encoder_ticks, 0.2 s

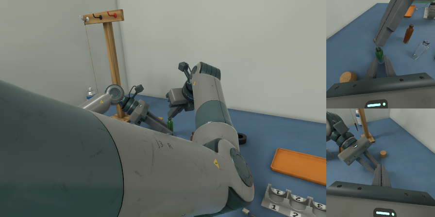R joints 52 6 -40 71 -116 70 -28, 755 98 100, 21 70 -68, 92 -39 -11, 1. L joints 30 15 -16 86 -128 69 -36, 751 115 22, 49 -60 -63, -78 -63 0, 24. Torso joints 725. Camera 185 -402 418, 68 64 -36, 67 -74 -7
2638,2121,1589,2853,726,2840,1733,1,2390,2224,1864,3028,587,2829,1643,24,725

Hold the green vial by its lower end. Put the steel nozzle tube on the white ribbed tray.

2637,2121,1587,2858,721,2838,1735,0,2390,2224,1864,3027,587,2829,1643,19,725
